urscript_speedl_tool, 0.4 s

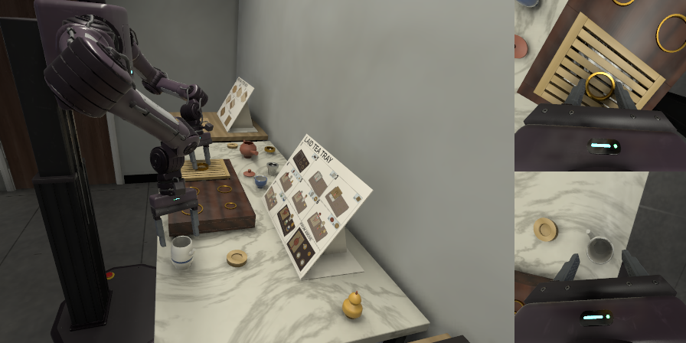R -171 509 650, 17 95 -26, -83 0 -56, 80. L -190 508 1114, 22 95 -22, -69 -1 -72, 54. Base. Camera 596, 3 43 90, 100 -7 0

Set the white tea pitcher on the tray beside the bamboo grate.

speedl(in_tool([0.001, -0.001, 0.103, 0.02, 0.00, 0.01]), a=5) # right
rq_move(162) # right
speedl(in_tool([-0.010, -0.001, 0.029, 0.00, 0.00, 0.00]), a=5) # left
rq_move(153) # left
set_base([0.000, 0.000, 0.000])
